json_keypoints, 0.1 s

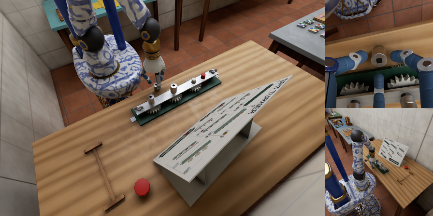R 304 174 895, 0 0 -100, 67 74 0, 42, tips 0 -29 147, 25 15 147, -26 15 146. Base. Camera 773 -45 1423, -51 26 -82, 52 85 -5
{"arm": {"points": [303.4, 174.4, 1015.0, 282.6, 151.3, 895.0, 324.5, 197.6, 895.0], "thumb": [0.0, -28.9, 146.7], "index": [24.9, 14.8, 146.9], "middle": [-25.7, 15.1, 146.3]}, "base": [0.0, 0.0, 0.000]}

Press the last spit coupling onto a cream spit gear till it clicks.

{"arm": {"points": [304.0, 174.5, 999.7, 286.0, 154.6, 879.7, 322.2, 194.5, 879.7], "thumb": [0.0, -24.0, 146.7], "index": [20.0, 11.9, 146.8], "middle": [-21.8, 13.1, 146.3]}, "base": [0.1, 0.1, 0.000]}
